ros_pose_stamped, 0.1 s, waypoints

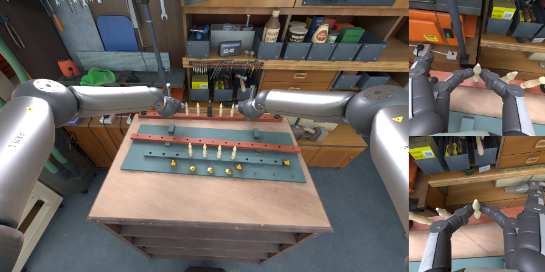R 843 -166 89, 80 -5 -60, -5 -100 1, 7, tips 0 -13 144, 23 89 140, 0 11 146, -23 81 144. L 840 190 88, 80 5 -60, 6 -100 -1, 7, tips 0 13 144, 23 -77 145, 0 -12 145, -23 -79 145. Base. Head 3 48. Camera 135 4 647, 67 3 -74, 5 -100 0
right_pose: {position: {x: 0.8429, y: -0.1656, z: 0.0892}, orientation: {x: 0.894, y: -0.018, z: 0.447, w: 0.017}}
right_gripper: {position: 0.0067}
right_thumb: {thumb_x: 0.0000, thumb_y: -0.0131, thumb_z: 0.1442}
right_index: {index_x: 0.0230, index_y: 0.0886, index_z: 0.1403}
right_middle: {middle_x: 0.0000, middle_y: 0.0114, middle_z: 0.1459}
right_ring: {ring_x: -0.0230, ring_y: 0.0811, ring_z: 0.1442}
left_pose: {position: {x: 0.8401, y: 0.1897, z: 0.0882}, orientation: {x: -0.895, y: -0.025, z: -0.445, w: 0.017}}
left_gripper: {position: 0.0072}
left_thumb: {thumb_x: 0.0000, thumb_y: 0.0134, thumb_z: 0.1441}
left_index: {index_x: 0.0230, index_y: -0.0773, index_z: 0.1452}
left_middle: {middle_x: 0.0000, middle_y: -0.0116, middle_z: 0.1454}
left_ring: {ring_x: -0.0230, ring_y: -0.0787, ring_z: 0.1450}
base: {forward: 0.0000, left: 0.0000, turn_left: 0.000}
head: {pan: 0.050, tilt: 0.832}

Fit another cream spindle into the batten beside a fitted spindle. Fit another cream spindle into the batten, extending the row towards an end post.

right_pose: {position: {x: 0.8413, y: -0.1654, z: 0.0841}, orientation: {x: 0.895, y: -0.017, z: 0.445, w: 0.017}}
right_gripper: {position: 0.0000}
right_thumb: {thumb_x: 0.0000, thumb_y: -0.0008, thumb_z: 0.1387}
right_index: {index_x: 0.0230, index_y: 0.0889, index_z: 0.1403}
right_middle: {middle_x: 0.0000, middle_y: -0.0075, middle_z: 0.1372}
right_ring: {ring_x: -0.0230, ring_y: 0.0816, ring_z: 0.1438}
left_pose: {position: {x: 0.8403, y: 0.1893, z: 0.0822}, orientation: {x: -0.897, y: -0.025, z: -0.442, w: 0.017}}
left_gripper: {position: 0.0000}
left_thumb: {thumb_x: 0.0000, thumb_y: 0.0019, thumb_z: 0.1390}
left_index: {index_x: 0.0230, index_y: -0.0778, index_z: 0.1447}
left_middle: {middle_x: 0.0000, middle_y: 0.0073, middle_z: 0.1367}
left_ring: {ring_x: -0.0230, ring_y: -0.0783, ring_z: 0.1451}
base: {forward: 0.0005, left: 0.0002, turn_left: 0.000}
